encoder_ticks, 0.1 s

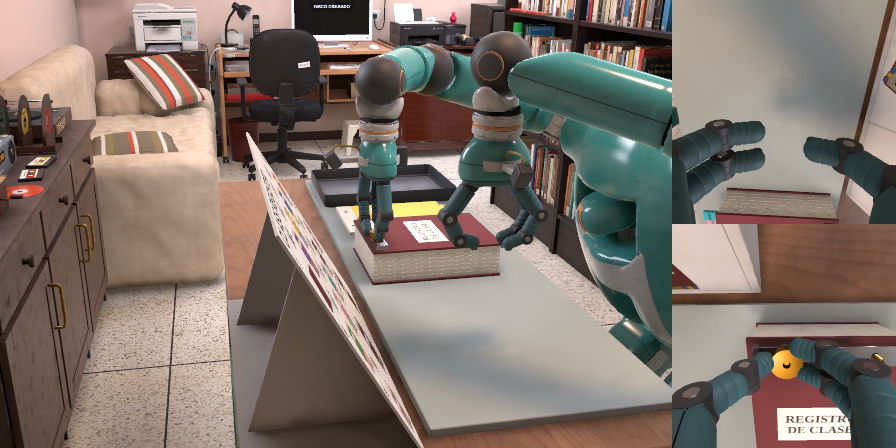R joints 135 34 -86 64 110 -92 151, 580 8 94, 0 0 -100, -5 -100 0, 14, tips 0 -16 144, 12 13 145, -12 17 145. L joints 129 78 -75 97 -70 103 45, 510 248 147, -1 0 -100, 100 -9 -1, 27, tips 0 23 129, 12 -21 130, -12 -21 130. Torso joints 359. Base. Camera 932 1011 488, -26 -90 -34, -96 27 0
3588,2438,1066,2776,3295,996,3772,14,0,-16,144,12,13,145,-12,17,145,3512,2932,1198,3151,1251,3220,2565,27,0,23,129,12,-21,130,-12,-21,130,359,0,0,2048

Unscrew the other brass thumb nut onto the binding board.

3592,2444,1064,2785,3299,998,3635,0,0,12,129,12,-4,137,-12,-4,136,3514,2932,1199,3152,1252,3222,2567,28,0,23,129,12,-22,131,-12,-22,131,358,0,0,2048
